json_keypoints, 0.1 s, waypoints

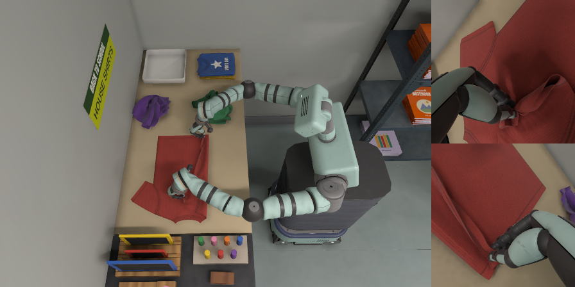R 650 -151 825, -34 0 -94, 94 0 -34, 0, tips 13 30 105, 18 42 105, 5 43 105. L 734 159 825, -34 0 -94, -94 0 34, 0, tips 11 -31 105, 18 -40 105, 3 -40 106. Base. Camera 564 677 2129, 1 -52 -86, -100 0 -1
{"right": {"points": [691.0, -150.6, 937.6, 640.8, -151.2, 828.1, 659.6, -151.1, 821.3], "thumb": [13.4, 30.3, 105.4], "index": [18.0, 42.3, 105.5], "middle": [5.3, 43.3, 105.3]}, "left": {"points": [774.6, 159.0, 937.9, 724.5, 158.6, 828.4, 743.3, 158.6, 821.6], "thumb": [11.5, -31.1, 105.3], "index": [18.2, -39.9, 104.8], "middle": [3.1, -40.5, 105.6]}, "base": [0.0, 0.0, 0.000]}

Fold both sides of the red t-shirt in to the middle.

{"right": {"points": [691.2, -150.6, 937.4, 640.9, -151.3, 827.9, 659.8, -151.2, 821.1], "thumb": [16.6, 64.5, 87.4], "index": [15.5, 22.0, 94.6], "middle": [4.4, 31.8, 98.5]}, "left": {"points": [775.6, 158.7, 938.7, 725.4, 158.3, 829.3, 744.2, 158.3, 822.5], "thumb": [16.9, -65.2, 87.4], "index": [14.3, -19.5, 93.3], "middle": [4.6, -28.8, 98.7]}}
